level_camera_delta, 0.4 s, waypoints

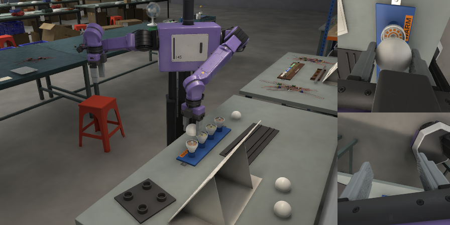R -344 443 1320, 0 100 0, 16 0 99, 75. L 100 623 1115, 0 100 0, -77 0 64, 57. Base. Camera 770, 0 43 90, 100 1 0

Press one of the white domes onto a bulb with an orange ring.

R500500500 L501535499500500500490 B500500500
